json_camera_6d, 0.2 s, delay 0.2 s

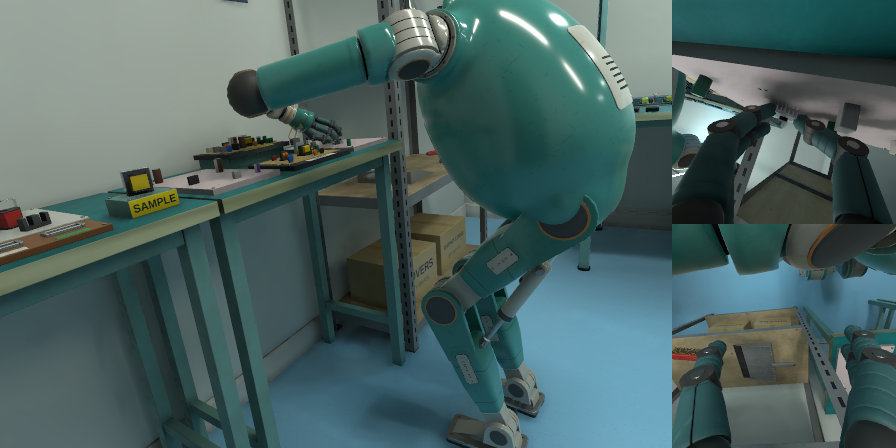R 356 -520 1245, 12 95 30, -61 31 -73, 126, tips 0 -75 146, 12 74 147, -12 74 147. L -10 -260 1251, 80 34 50, -56 10 82, 21, tips 0 19 145, 12 -16 149, -12 -23 147. Base. Camera 949, -12 -95 -29
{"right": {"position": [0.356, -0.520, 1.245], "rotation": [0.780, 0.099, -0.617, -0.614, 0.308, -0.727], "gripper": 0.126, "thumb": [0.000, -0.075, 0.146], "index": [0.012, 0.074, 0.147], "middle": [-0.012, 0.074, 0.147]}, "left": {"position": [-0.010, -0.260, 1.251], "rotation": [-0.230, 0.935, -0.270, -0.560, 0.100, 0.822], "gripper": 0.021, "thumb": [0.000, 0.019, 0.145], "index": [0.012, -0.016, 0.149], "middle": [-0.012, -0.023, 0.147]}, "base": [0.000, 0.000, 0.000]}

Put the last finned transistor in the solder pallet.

{"right": {"position": [0.356, -0.520, 1.245], "rotation": [0.780, 0.099, -0.617, -0.614, 0.308, -0.727], "gripper": 0.126, "thumb": [0.000, -0.075, 0.146], "index": [0.012, 0.074, 0.147], "middle": [-0.012, 0.074, 0.147]}, "left": {"position": [-0.011, -0.269, 1.249], "rotation": [-0.231, 0.934, -0.272, -0.560, 0.101, 0.822], "gripper": 0.007, "thumb": [0.000, 0.016, 0.145], "index": [0.012, -0.009, 0.147], "middle": [-0.012, -0.022, 0.147]}, "base": [0.000, 0.000, 0.000]}
